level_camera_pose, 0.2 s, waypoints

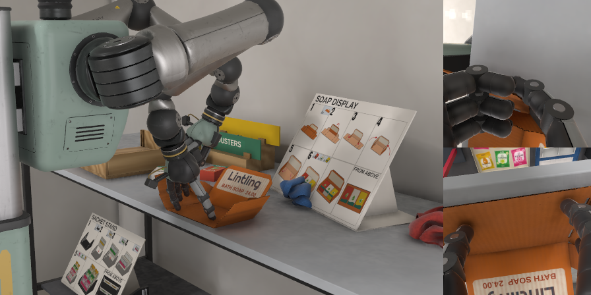R -64 424 1473, 28 91 31, -61 -8 79, 115, tips 0 -58 150, 23 54 152, 0 74 147, -23 74 147. L -94 380 1643, -44 89 -7, 65 38 66, 0, tips 0 0 145, 23 -11 108, 0 -11 108, -23 -11 108. Base. Camera 453, 0 19 98, 100 0 0
R484606618528591531439492579115t500500500i500500500m500500500r500500500 L476595661456589493565538566000t500500500i500500500m500500500r500500500 B500500500

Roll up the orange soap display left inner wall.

R485609618530591530439494579126t500484494i500497500m500499500 L479595663456589491565538565000t500499500r500500501
